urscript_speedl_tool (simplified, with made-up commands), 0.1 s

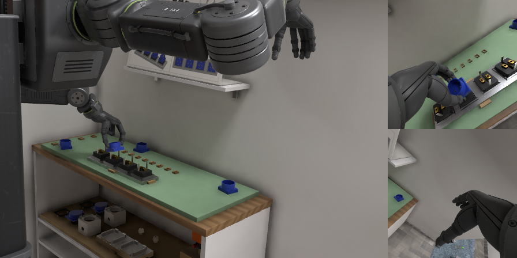R 214 95 1028, 0 100 0, 68 0 73, 81, tips 13 -10 103, 18 89 104, 3 90 105, -11 90 102, -24 88 86. L -237 454 1441, 18 97 -16, -71 1 -70, 36, tips 12 -14 105, 20 -63 105, 5 -63 105, -9 -36 47, -18 -35 42. Base. Camera 550, 2 26 97, 100 -6 0

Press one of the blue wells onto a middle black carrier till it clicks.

right: speedl(in_tool([0.000, 0.000, 0.000, 0.00, 0.00, 0.00]), a=5)
right: rq_move(0)
right: set_thumb([0.000, 0.000, 0.000])
right: set_index([0.000, 0.000, 0.000])
right: set_middle([0.000, 0.000, 0.000])
right: set_ring([0.000, 0.000, 0.000])
right: set_little([0.000, 0.000, 0.000])
left: speedl(in_tool([0.000, -0.002, 0.015, 0.00, 0.00, 0.00]), a=5)
left: rq_move(189)
left: set_thumb([0.000, 0.000, 0.000])
left: set_index([0.000, 0.000, 0.000])
left: set_middle([0.000, 0.000, 0.000])
left: set_ring([0.000, 0.000, 0.000])
left: set_little([0.000, 0.000, 0.000])
set_base([0.000, 0.000, 0.00])
